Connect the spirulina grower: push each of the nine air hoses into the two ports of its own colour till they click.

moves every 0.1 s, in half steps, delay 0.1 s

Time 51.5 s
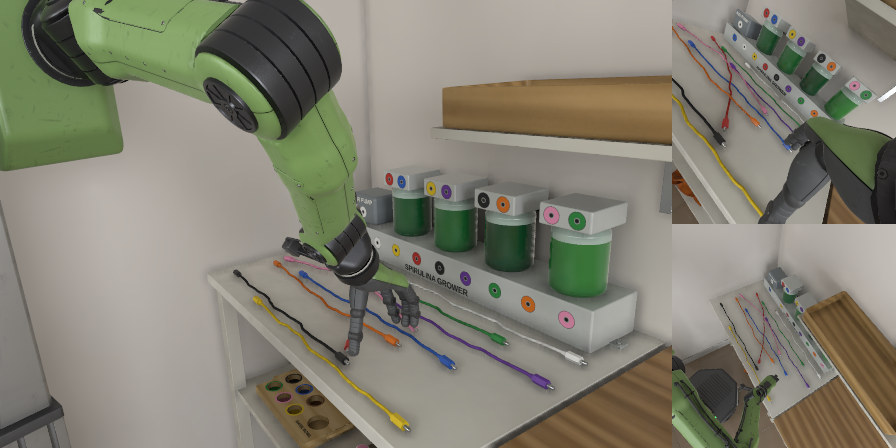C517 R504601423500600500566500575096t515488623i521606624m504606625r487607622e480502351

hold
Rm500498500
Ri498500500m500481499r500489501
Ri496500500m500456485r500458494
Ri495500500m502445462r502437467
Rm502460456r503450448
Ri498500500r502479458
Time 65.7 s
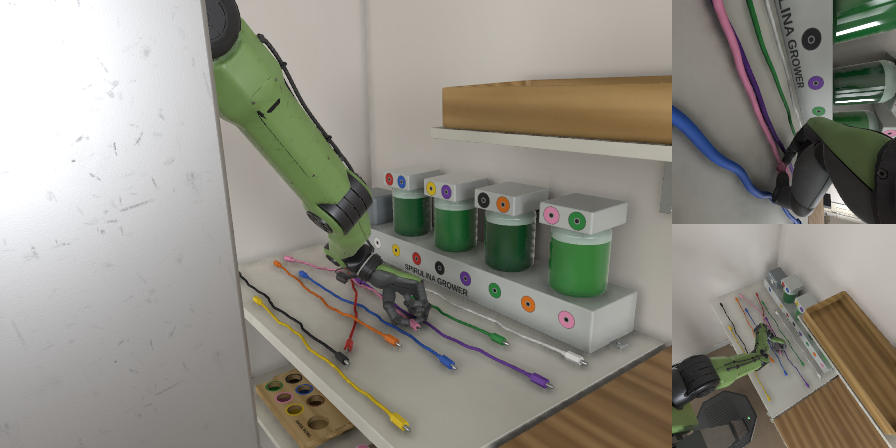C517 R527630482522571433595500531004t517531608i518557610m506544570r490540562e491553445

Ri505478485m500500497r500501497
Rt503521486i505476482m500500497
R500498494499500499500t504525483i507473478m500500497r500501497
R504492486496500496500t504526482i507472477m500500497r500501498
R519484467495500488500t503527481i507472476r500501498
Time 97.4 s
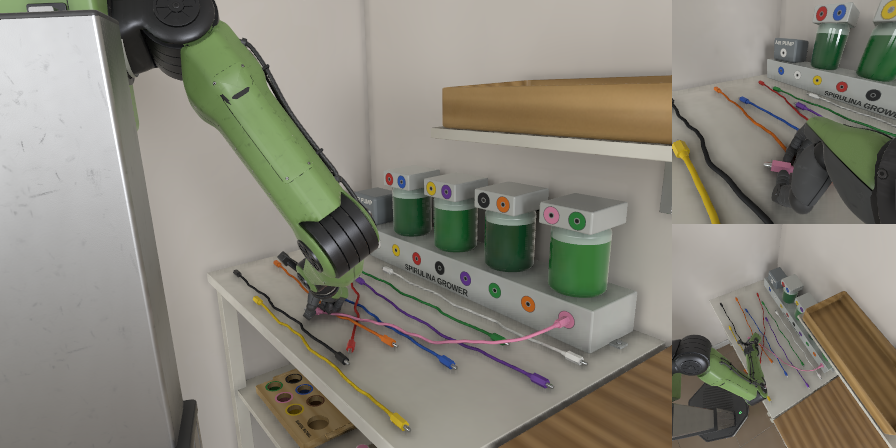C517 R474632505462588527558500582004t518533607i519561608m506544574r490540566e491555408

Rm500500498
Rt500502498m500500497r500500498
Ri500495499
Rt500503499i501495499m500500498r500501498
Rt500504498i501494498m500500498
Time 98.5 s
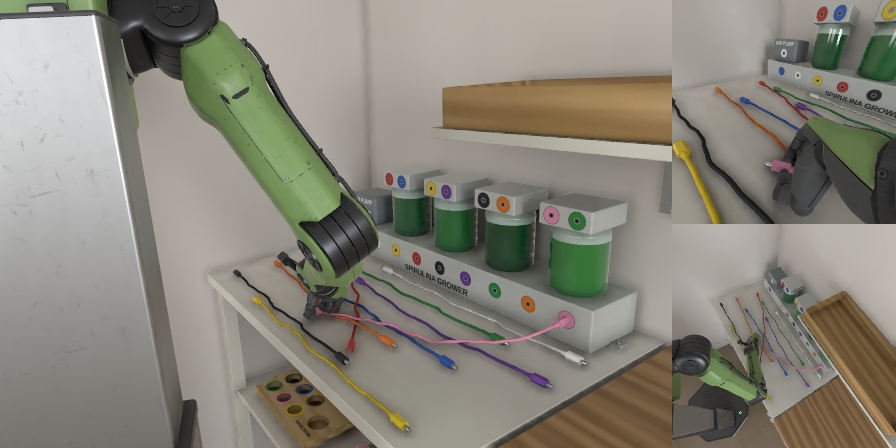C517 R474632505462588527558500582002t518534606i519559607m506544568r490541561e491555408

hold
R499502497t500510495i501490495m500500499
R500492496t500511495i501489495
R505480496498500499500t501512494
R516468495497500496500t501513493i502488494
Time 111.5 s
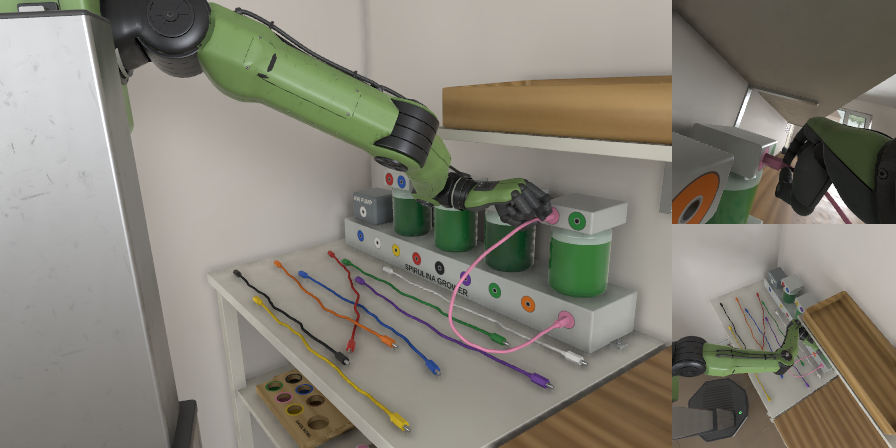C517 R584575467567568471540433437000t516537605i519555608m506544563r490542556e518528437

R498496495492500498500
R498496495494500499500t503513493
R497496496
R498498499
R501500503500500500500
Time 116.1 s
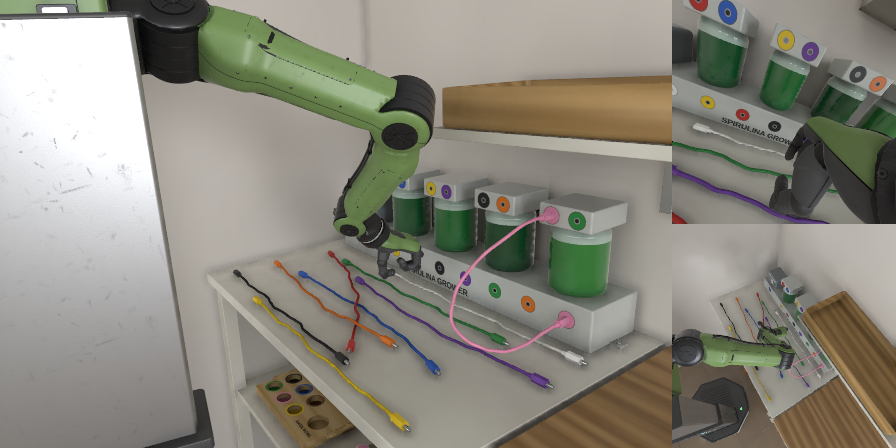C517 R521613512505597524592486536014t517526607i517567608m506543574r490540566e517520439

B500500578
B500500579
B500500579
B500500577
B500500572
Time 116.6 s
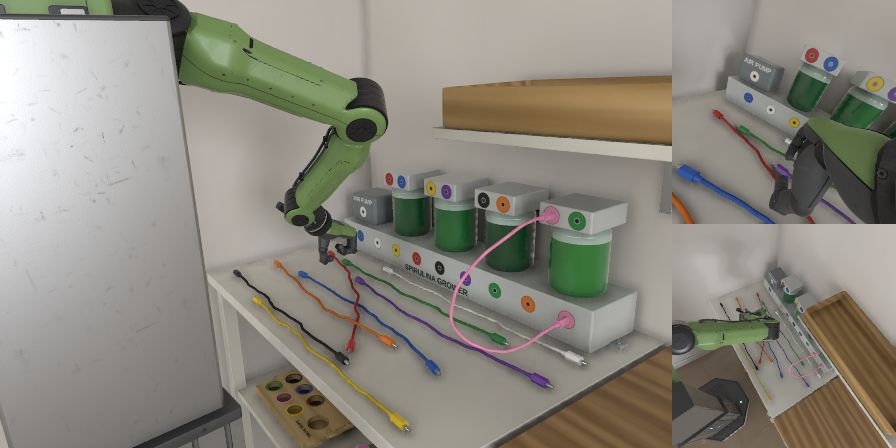C517 R484612541498597525578486561014t517526607i517567608m506543574r490540566e503520469

B500500567
B500500559
B500500550
B500500540
R502500499 B500500529
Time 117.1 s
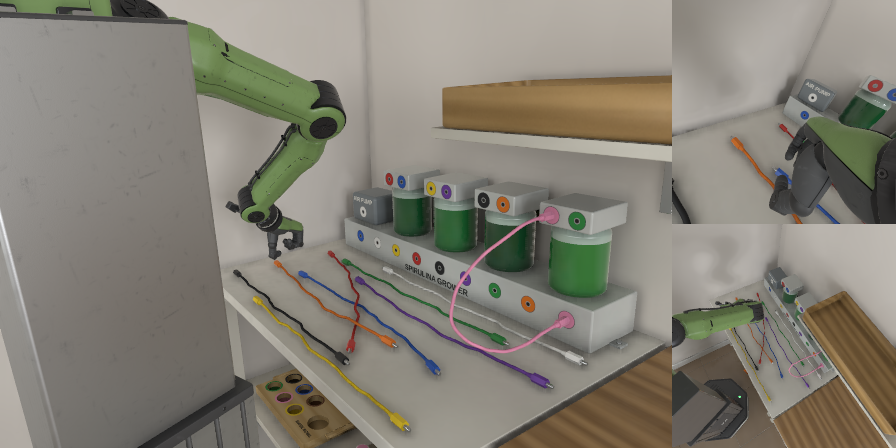C517 R452612555493597524562486577014t517526607i517567608m506543574r490540566e484520490

B500500516
R504500499 B502500503
B507500491
R502498499 B515500478
B524499465
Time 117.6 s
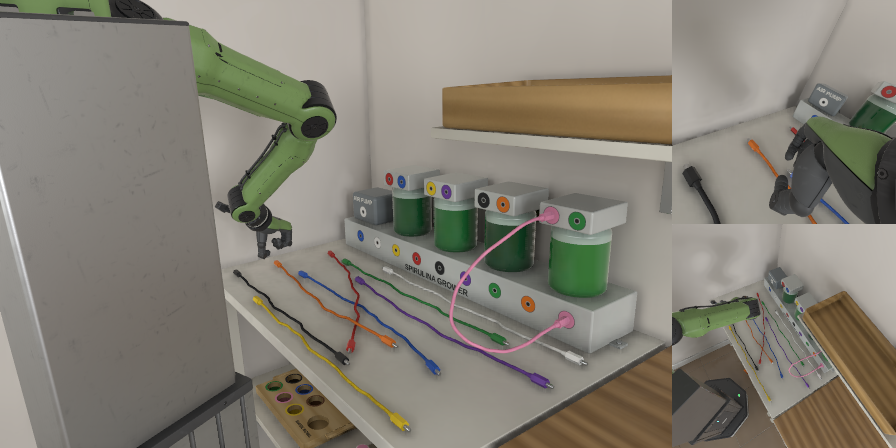C517 R447612557492597524560486578014t517526607i517567608m506543574r490540566e479520494

R498500501 B533498453
B541498443
R501502502 B547497436
B552497430
B554496425
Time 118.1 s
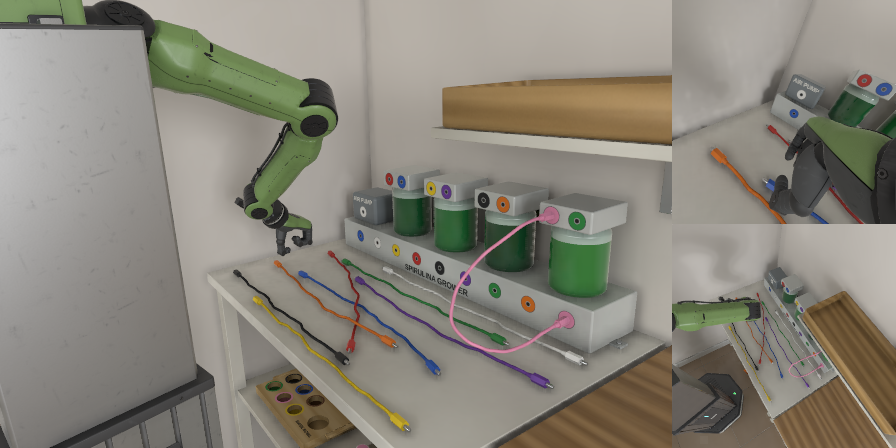C517 R462612559497597525575486565014t517526607i517567608m506543574r490540566e481519492

R500500500 B556496423
B556496423
B555496426
B551496429
B547497435
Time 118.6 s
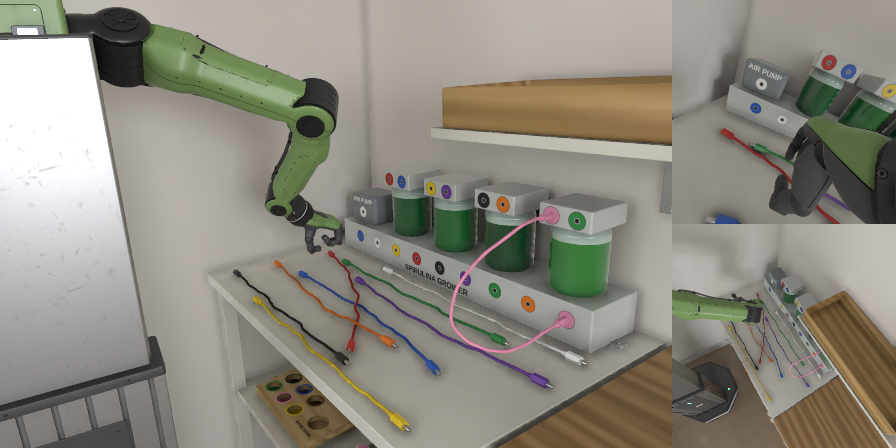C517 R483612557504597524590486541014t517526607i517567608m506543574r490540566e482519488

B541497444
B534498454
R500498500 B526498465
B517499478
R498498499 B508499490
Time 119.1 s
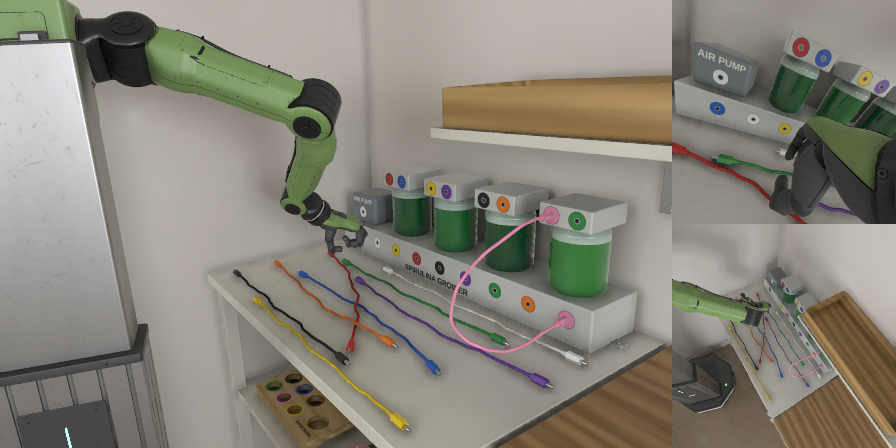C517 R496613554508597523596486524014t517526607i517567608m506543574r490540566e482519485

R498498499
hold
hold
hold
hold
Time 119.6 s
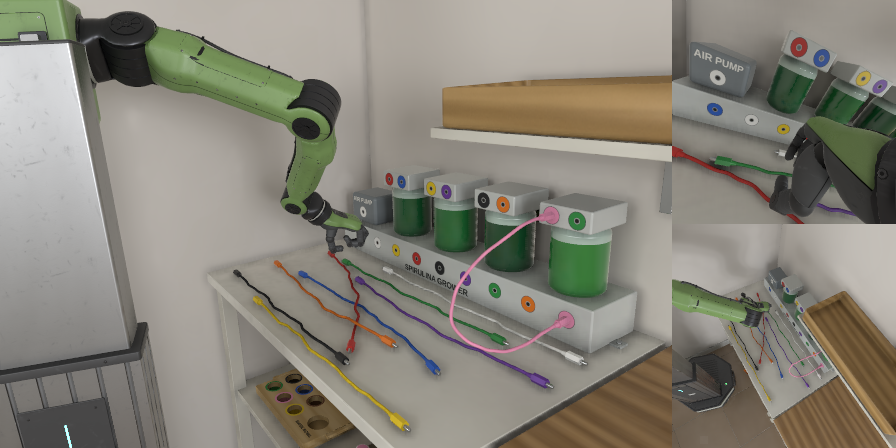C517 R496612554509597523596486524014t517526607i517567608m506543574r490540566e482519485

hold
hold
R516514500501494505500 B500500500
R537532503504488514500
R558542499506480522500
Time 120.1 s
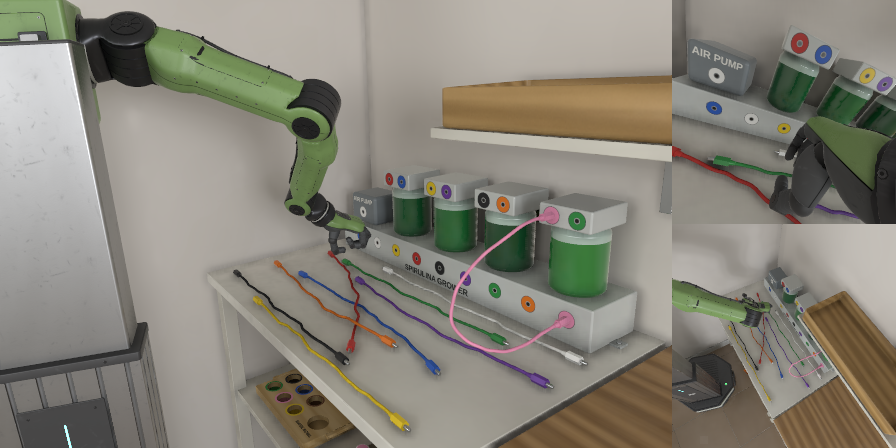C517 R498614554505597524596488526014t517526607i517567608m506543574r490540566e482519484

R571542493509474528500
R573528482510472531500
R561512475509474528500
R545498475507478523500
R529492478509484517500
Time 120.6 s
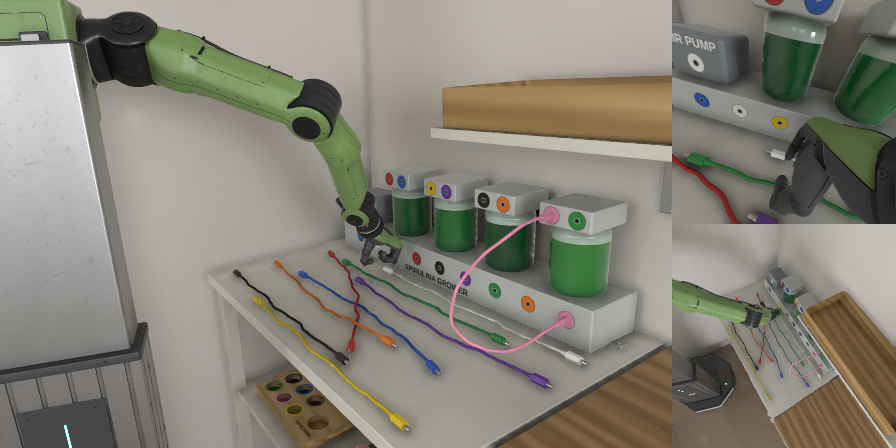C517 R514622550476593529588508547014t517526607i517567608m506543574r490540566e482519484

R514494488506490510500
hold
hold
hold
R498496527504498498500t499496500i499504500
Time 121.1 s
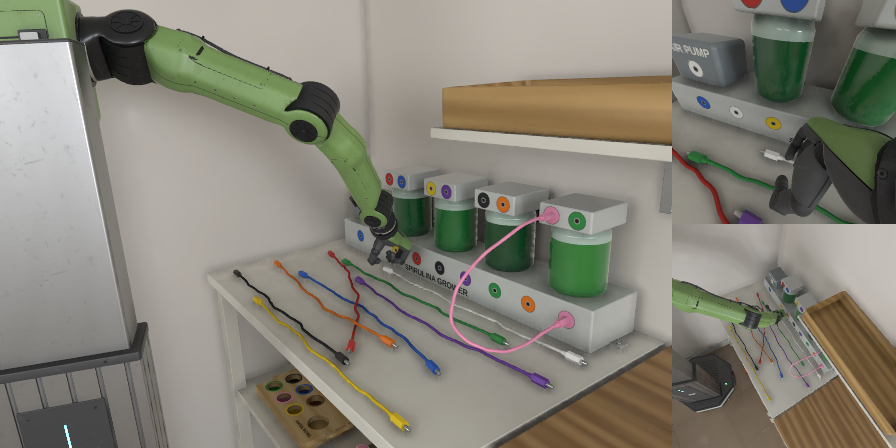C517 R517621548468590530584512553014t517526607i517567608m506543574r490540566e481520483

R498494547509496493500t498488502i498512501
R497508540511508497500t497484510i498519514
R494526518510520503500t499483516i499516517
R495530504509520505500t500487514i500510513
R497524501505514503500t502493507i500504504
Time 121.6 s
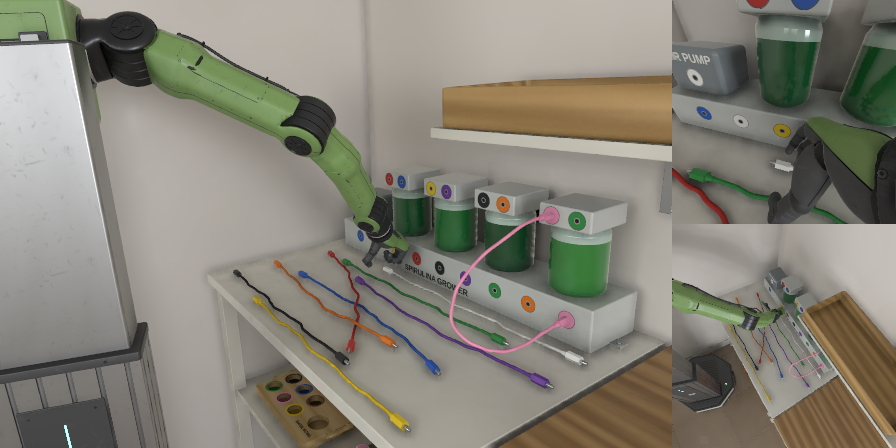C517 R516623555472588539588508547043t515507620i515588624m506543574r490540566e479526484

R499516502502510501500t500498502
R498510503
R498506499500502500500t500499500
R498502499500500500500t499499500
R496498495500496500500
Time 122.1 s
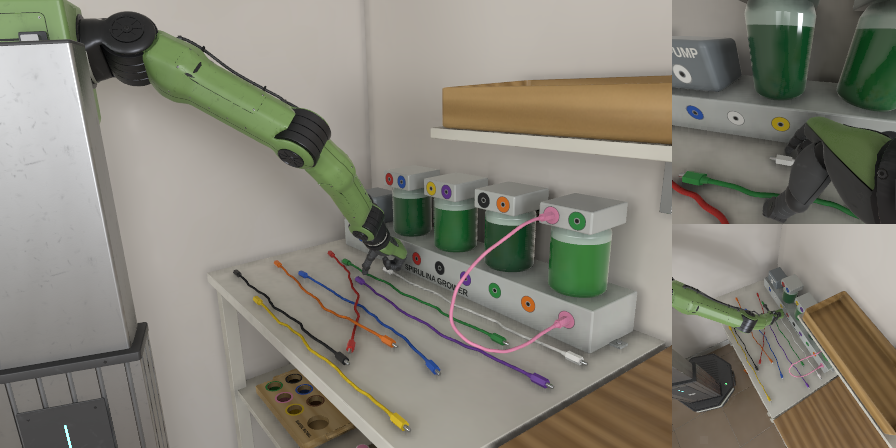C517 R516627556473587542591507542049t516503624i515591625m506543574r490540566e476532484

R492498493497492501500
R489498491496492500500
R487498490496492500500
R489498491496492500500
R489500491496492500500
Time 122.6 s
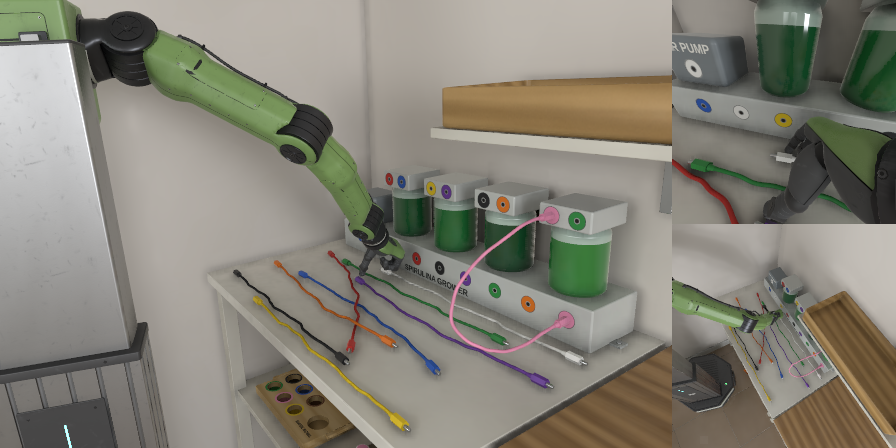C517 R513626554471588538588508547049t515503624i515591625m506543574r490540566e477530483

R488500493496494500500
R488498493496494500500
R489498491496494500500
R489498491496494500500
R491500495
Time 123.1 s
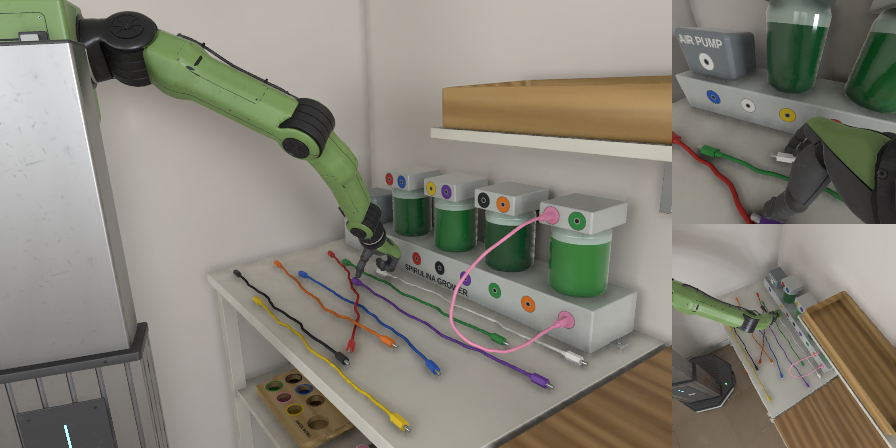C517 R510626551470589533585510552049t515503624i515591625m506543574r490540566e478527482

R497498498
R503490502498498499500
R510482503497498498500
R517480498493506496500
R522484490492516493500t500502499i500497497
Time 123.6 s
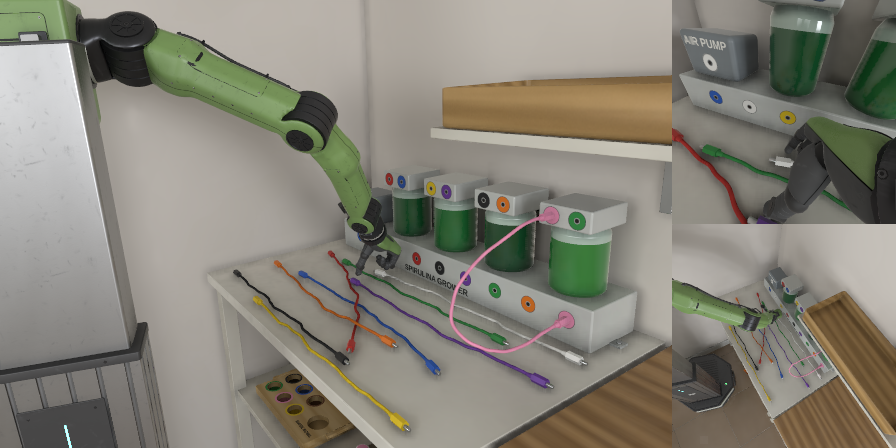C517 R511624551470590531584510553049t515503624i515591625m506543574r490540566e480524482

R524486486492522493500t501507494i501489484
R521486487495522492500t501512485i501488483
R512490491496514495500t501510484i501491487
Rt500509488i501491496
R500498500t501510495i501490499
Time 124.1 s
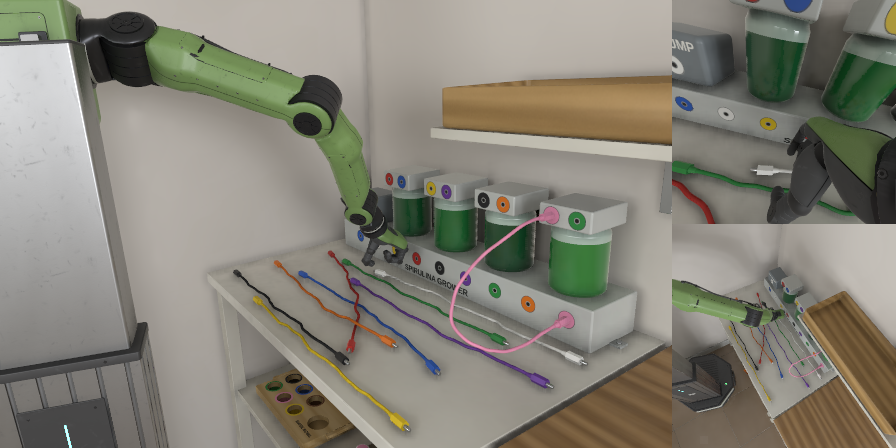C517 R516621548480593530592508538029t516516609i516576608m506543574r490540566e483517484

Rt501509498i501495499
Rt501503500i501497500
Ri500499500
Rt500499500
hold
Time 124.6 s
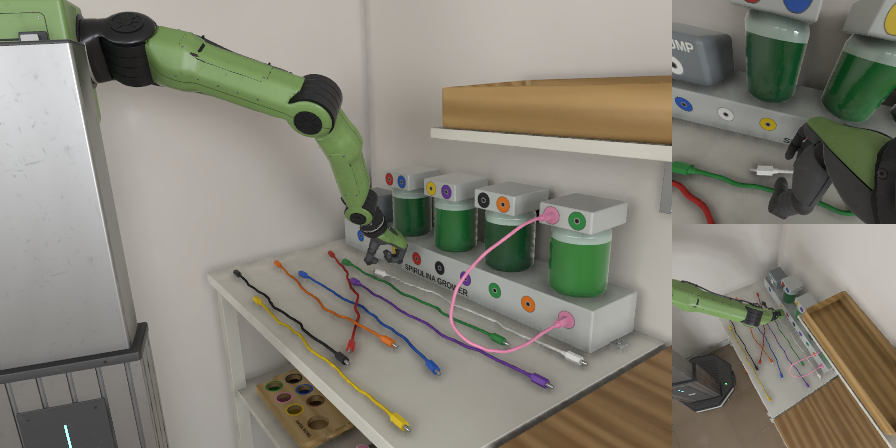C517 R516621548480593530592508539017t517523607i517568608m506543574r490540566e483517484

R501500503t500504498i501495498m500500499r500501499
R506502510505496503500t500502499i500498499m500501500r500501500
R511508520511490504500t500507498i501493498m500500498r500501498
R512524528519484504500t500501501i499502501m500500501r500500501
R507538532524482503500
R497544524521488500500
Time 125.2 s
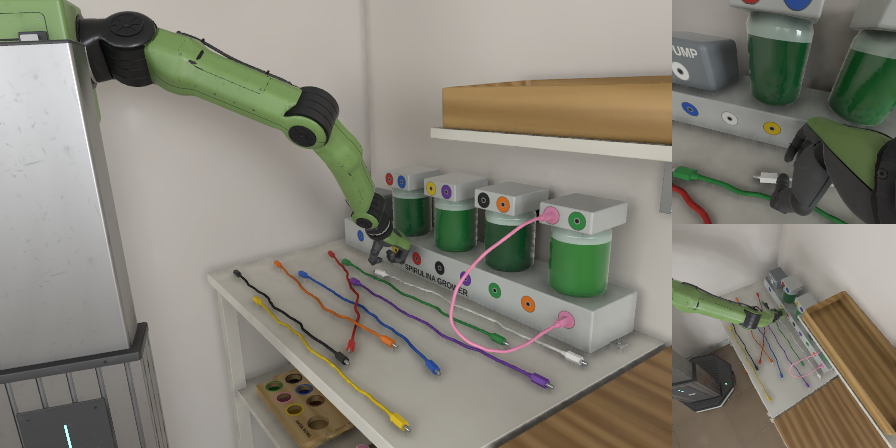C517 R518623552475590535589507545010t517529605i518563606m506543573r490541565e479525484

R492540514514494499500
R494526506i500502500
R496514502503500499500t500504500i500496500
Rt500505500
R498502499
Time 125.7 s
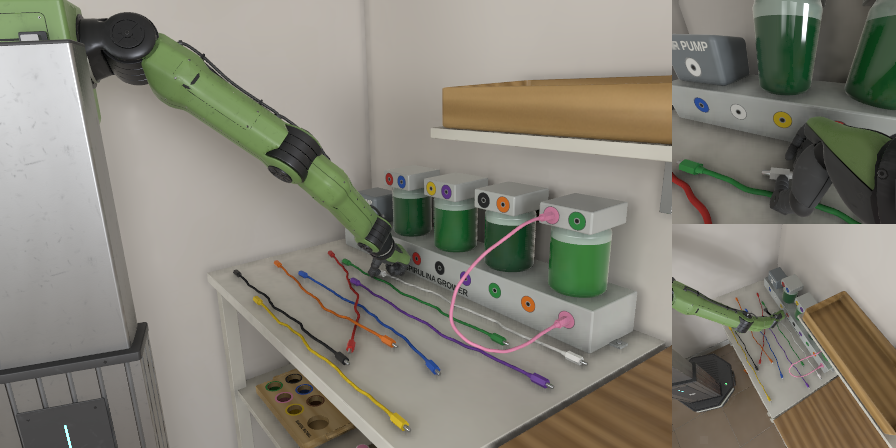C517 R517631556473586544586501551012t517527606i517567607m506543575r490540566e470540488

Ri500495500
hold
Rt500502500i500495500
Rt501502500i501495500
Rt501503500i501495500
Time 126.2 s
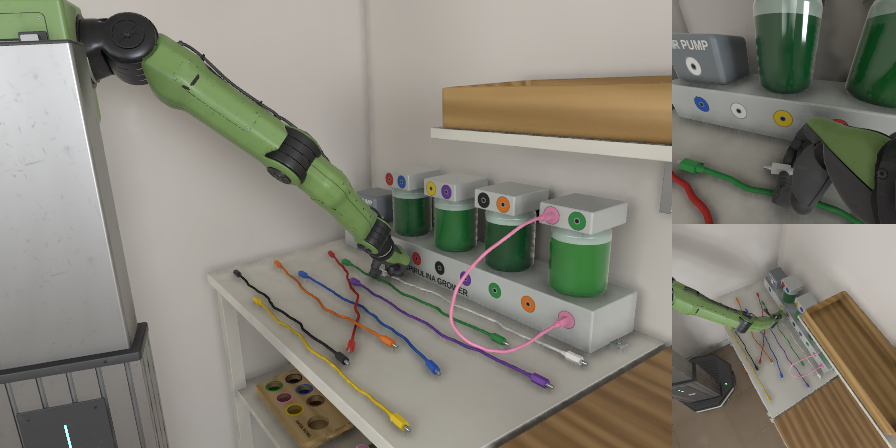C517 R517631556473586544586501551004t517532606i518559608m506543575r490540566e470540488

Rt501503498i501496498m500500499r500500499
Rt501510495i502491494m500500497r500500497
Rt502516490i503485489
Rt502518490i503484489m500500497r500500497
Rt502519488i503483489m500500497r500500497
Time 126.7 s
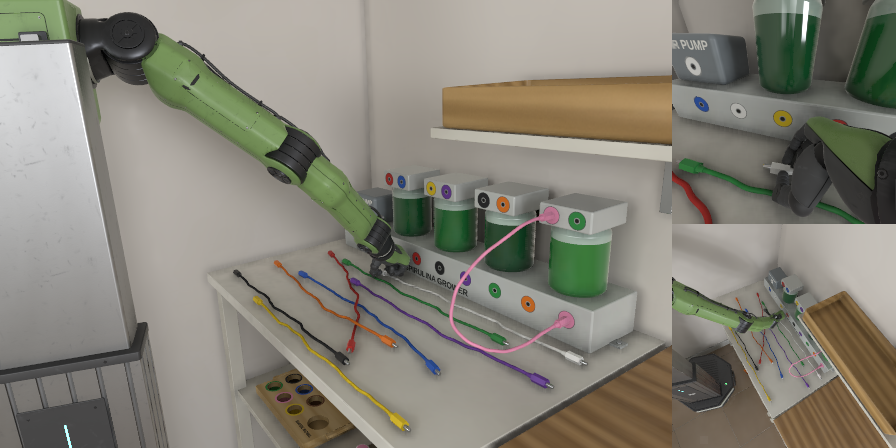C517 R517631556473586544586501551003t518532607i519558608m506543572r490541564e470540488

Rm500500497
Rm500500497r500500497
Rm500500497
R499502497m500500497r500501497
hold
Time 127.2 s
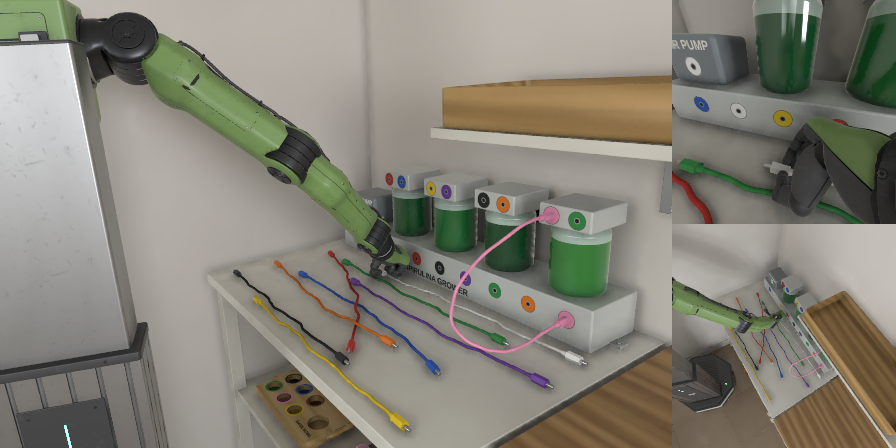C517 R517631556473586544586501551003t518533607i518557608m507544567r490541559e470540488

Rm500500497r500501498
hold
Ri504483490m500501498r500501498
R500498500
R498492499497498501500
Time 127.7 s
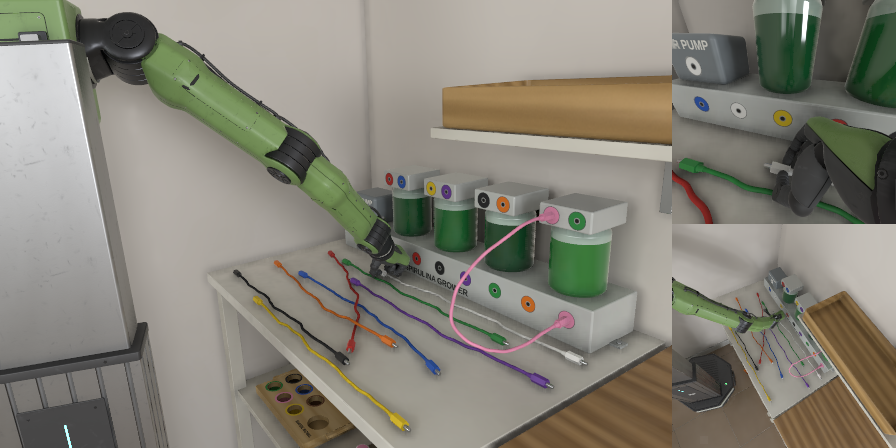C517 R517631556473586544586501551003t518533607i518558608m507544563r490542556e470540488

R492490509
R481492528500500500500
R472496544503502499500
R469498549
R470500547502500497500
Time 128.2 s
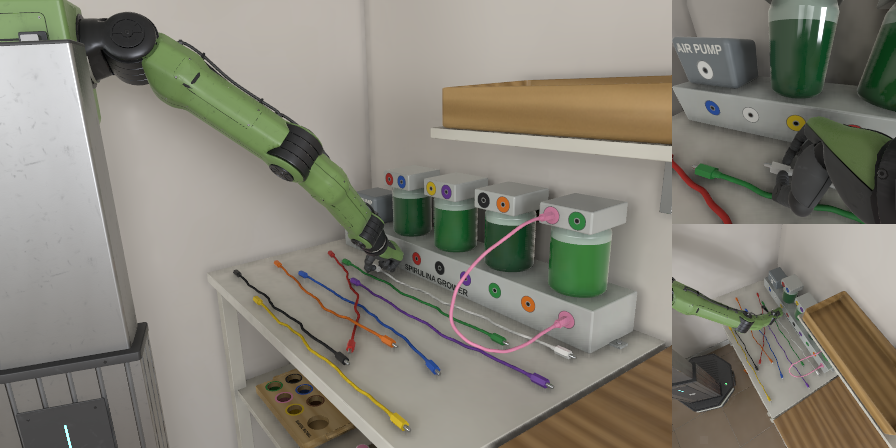C517 R513630562474586544586501551003t518533607i518557608m507544563r490543556e471539487

R471500546502500497500
R477500535503502499500
hold
R497500505
hold
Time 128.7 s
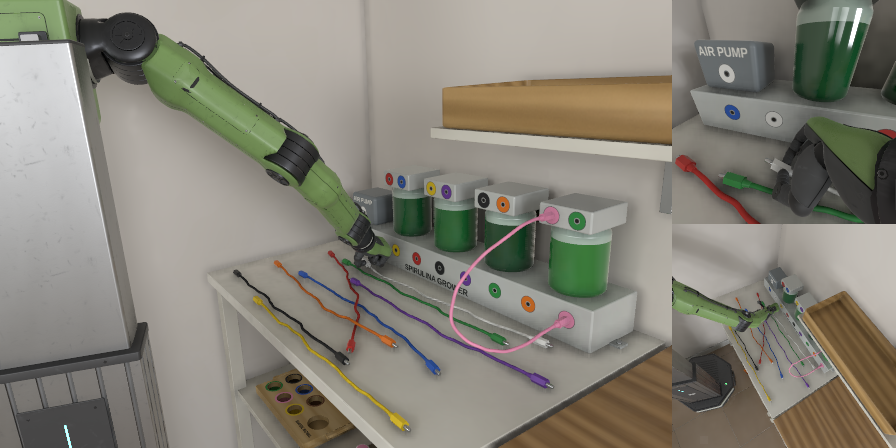C517 R507630570475585546587498550002t518534606i518557609m507544563r490543556e469541490

hold
hold
hold
hold
hold
R502486501t502523484i505478482r500501500
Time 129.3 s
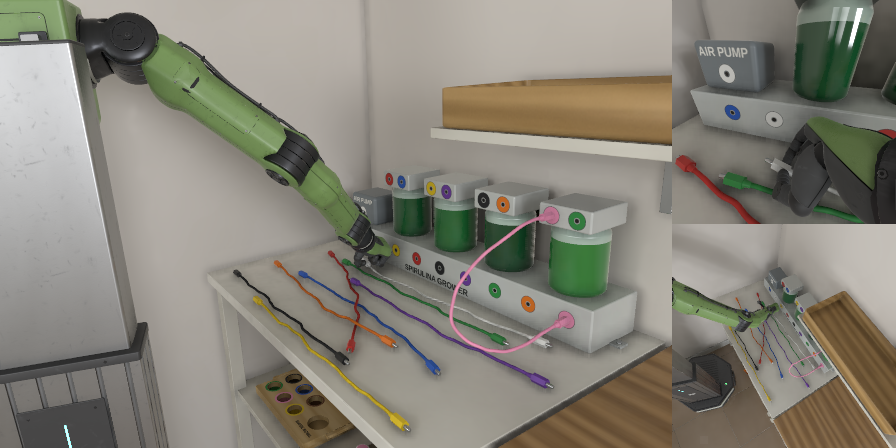C517 R507630570475585546587498550002t518534606i518557609m507544563r490543556e469541490

R503472499497500501500t502524483i506476481
R499464497496500502500t502525483
R491466495494500503500i506476480
R478478487491504504500
R468490479489508503500
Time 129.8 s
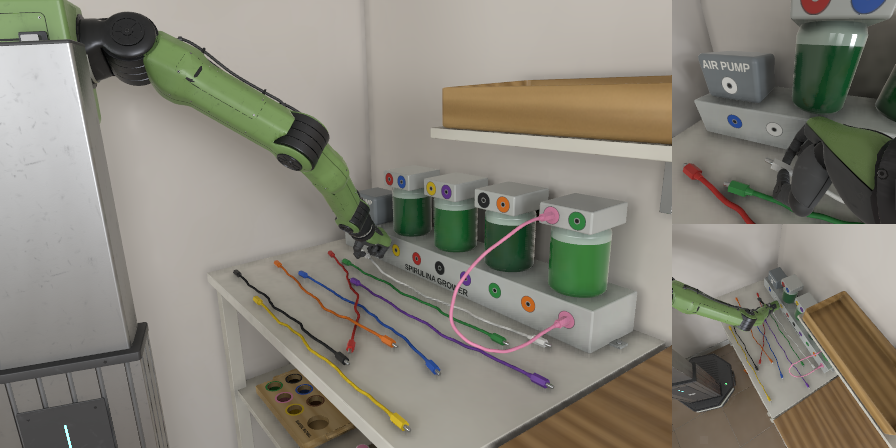C517 R507623570474586543587501549001t518534607i518557609m507544563r490543556e475534487

R483492485491514499500
R504484498494520494500
R521476512499532490500
R528470523503542488500
R525466524505548487500
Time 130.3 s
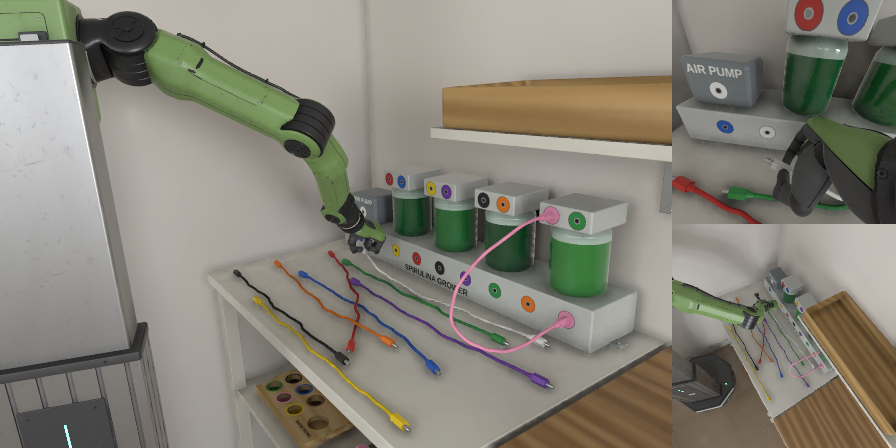C517 R507619569487589543595500530001t518534607i518557609m507544563r490543556e478528486

R519462523507548488500
R515446525510546487500
R513426529512544484500
R509412528515540483500
R499408525515538483500
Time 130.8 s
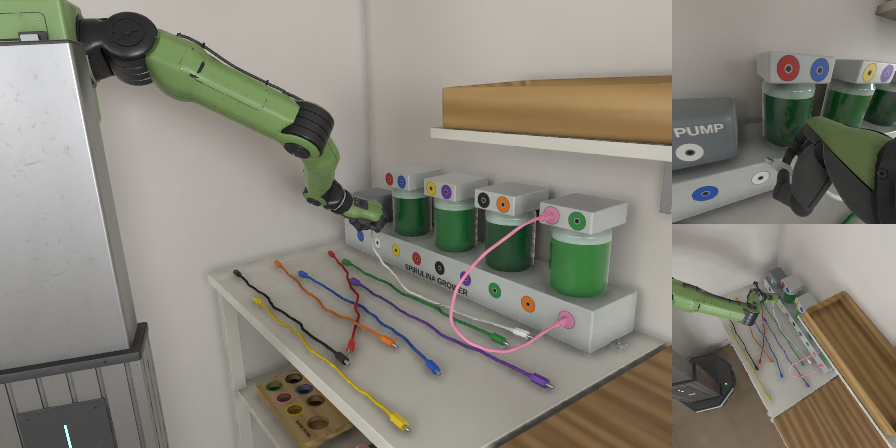C517 R513604576518585550598486488001t518534607i518557609m507544563r490543556e478529492

R493408519516534484500
R487412513515530486500
R488428509513522489500
R488448505511516493500
R494470503
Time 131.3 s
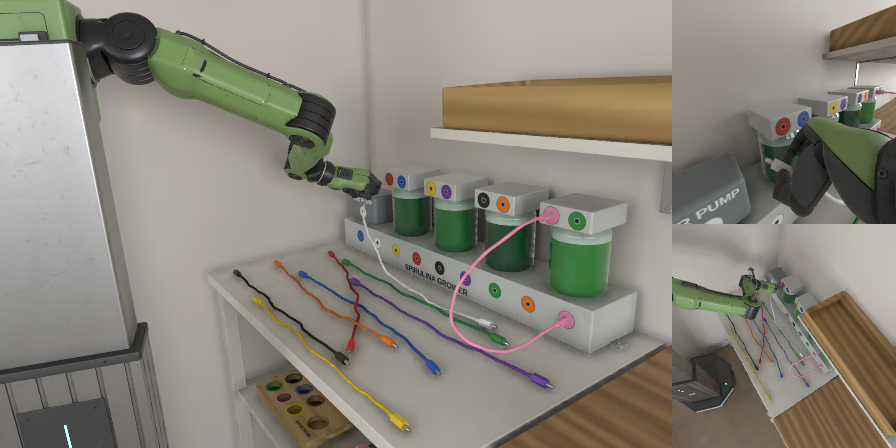C517 R511582581541574553589478461001t518534607i518557609m507544563r490543556e479525498

hold
R501498498500500500500
hold
R498500499
hold
hold
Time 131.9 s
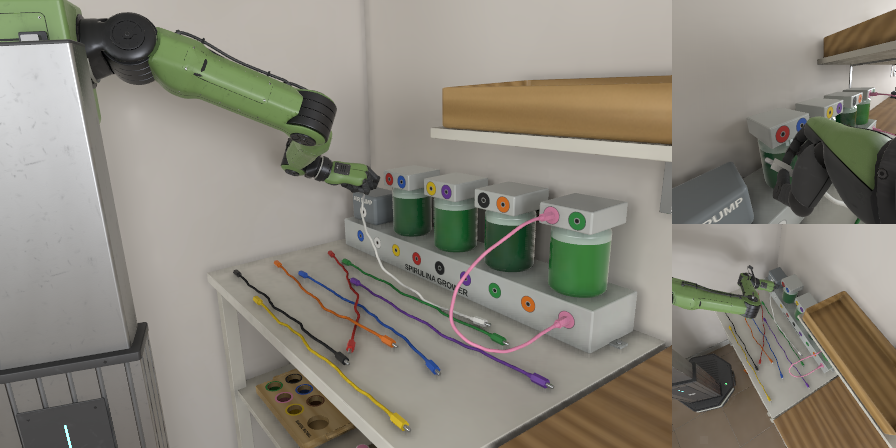C517 R511580581543572554588478458001t518534607i518557609m507544563r490543556e479524499

R500504500
R500514500e500514500
R500528500e500530500
R500542500e500542500
R499554502e498550499
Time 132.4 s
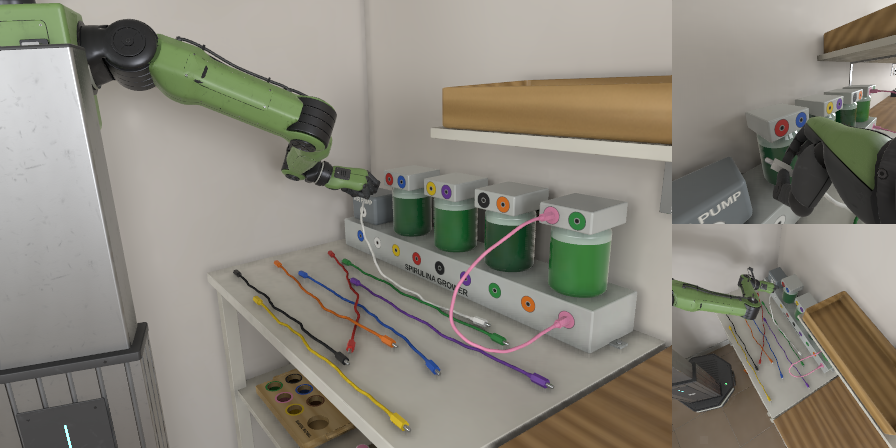C517 R511584581543572554588478458001t518534607i518557609m507544563r490543556e479527499

R499556502e497552498
R497552501e498550499
R497546501e500546500
R497546501e500546500
R499546502e500544500
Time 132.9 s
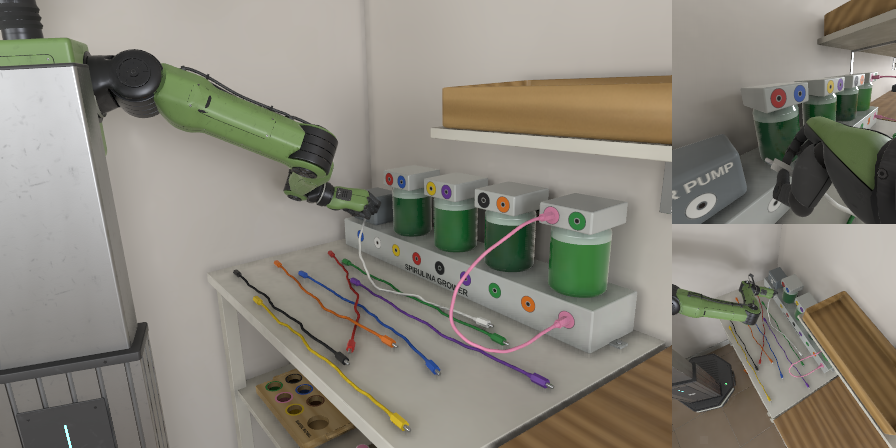C517 R511598581543573554589479458001t518534607i518557609m507544563r490543556e479540499

R499548502t502524484i506476479e500546500
R500542500e500544500
R500532500e503538502
R499516502e502520501
hold
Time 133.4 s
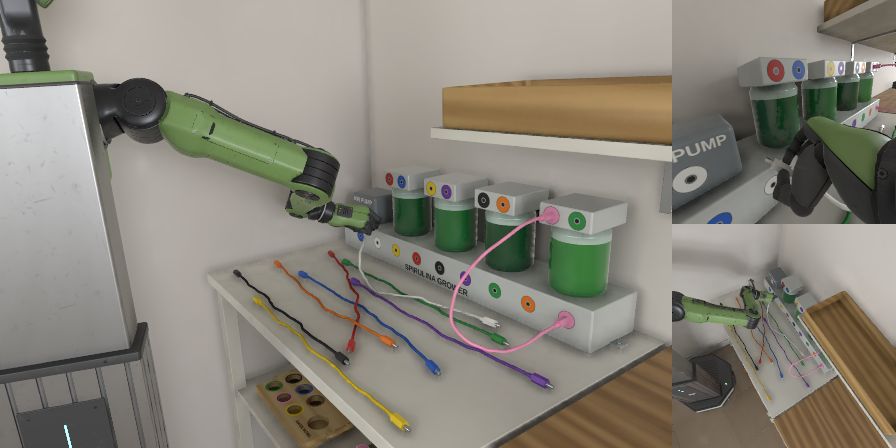C517 R511608581543572554588478458001t518534607i518557609m507544563r490543556e479551499

R498498499
hold
hold
hold
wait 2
R503504495499508502500
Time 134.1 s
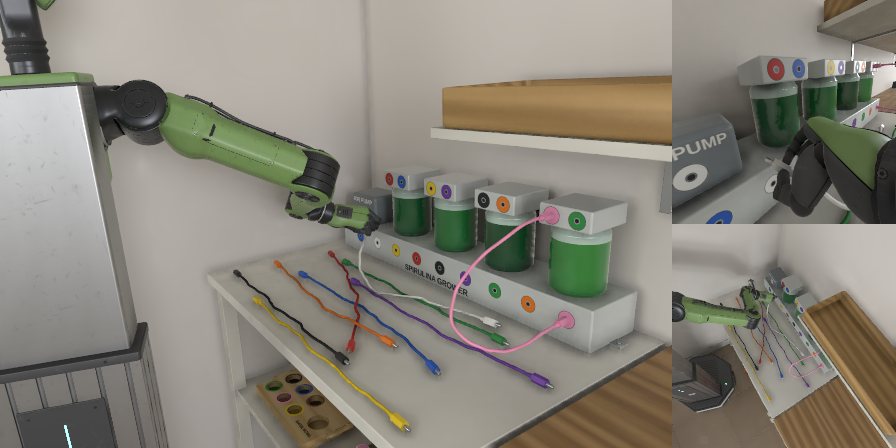C517 R511608581543572554588478458001t518534607i518557609m507544563r490543556e479552499

R505510491496516502500
R502516489494526506500
R495518485493536508500
R479514481489540510500
R468506479487538511500
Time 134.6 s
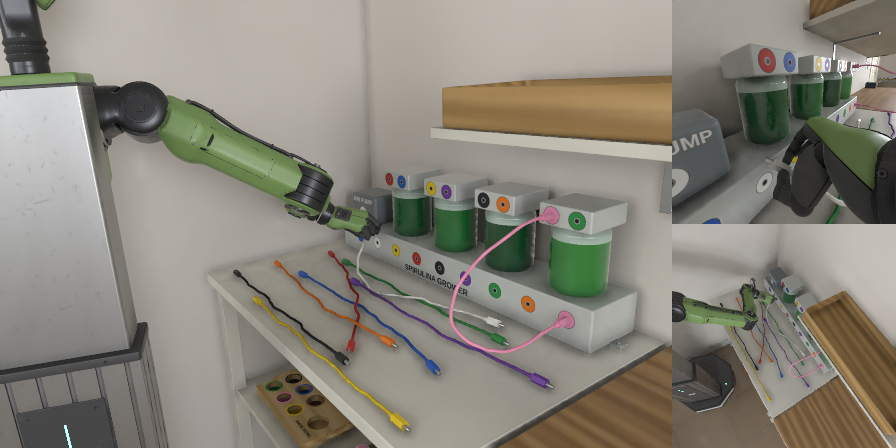C517 R511611578549576543580480444001t518534607i518557609m507544563r490543556e474561502

R473502491488532512500
R489502507491526511500
R502508517494522515500
R505516519493520517500
R494526510490518517500
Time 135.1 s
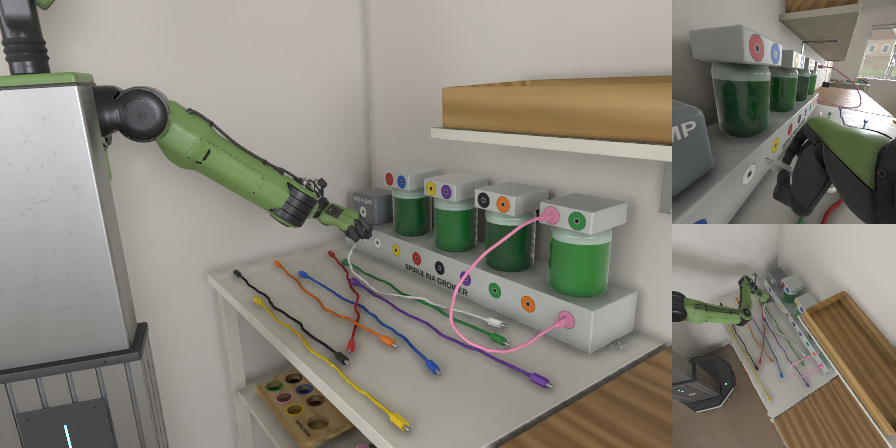C517 R507613577549585521564482425001t517534607i518557609m507544563r490543556e465569513

R479530500488516516500
R480526495490512513500
R489522498491508511500
R504514505495504509500
R515508511499502506500
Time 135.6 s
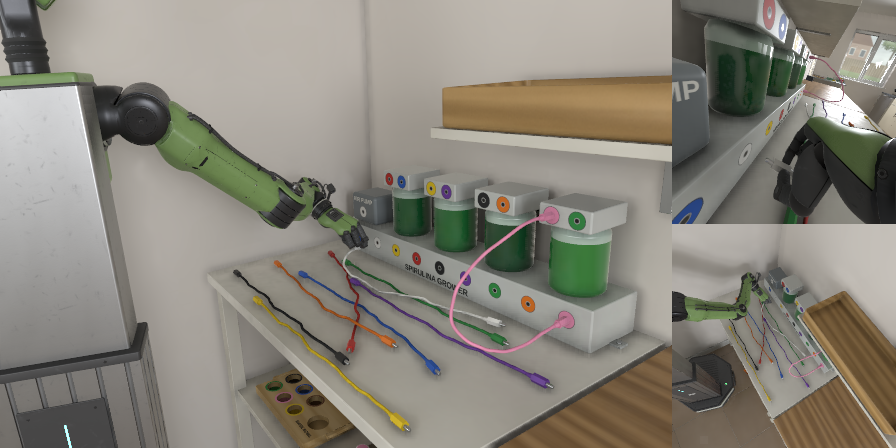C517 R503621577538592507556483419001t517534607i519557609m507544563r490543556e458571522

R522502513502502504500
R523500511502502504500
R514498508
R505500503
R500500500
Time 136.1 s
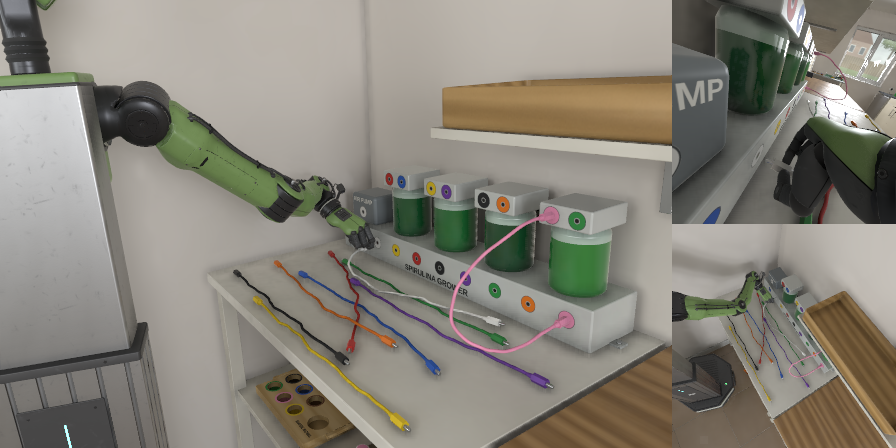C517 R508622580534594507555486418001t517534607i519557609m507544563r490543556e457569527

hold
hold
R504498505498508508500
R509494508494516518500
R509494508495514516500
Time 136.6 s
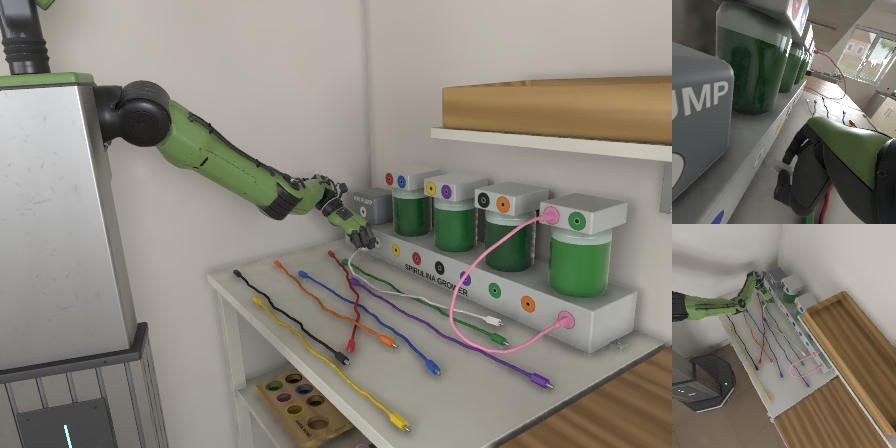C517 R509622580531595505553487416001t517534607i519557609m507544563r490543556e457568529

R506496506498506508500
R505498503501502503500
R506498501
R507498504502500501500
R506500506502500501500
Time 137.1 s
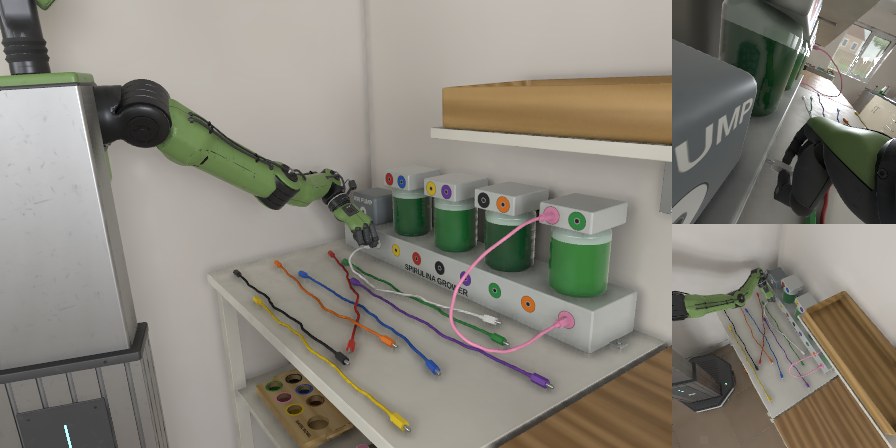C517 R510621581525597503549490414001t517534607i519557609m507544563r490543556e455564536

hold
hold
R503496502
R506494506502500501500
R509494508503500502500
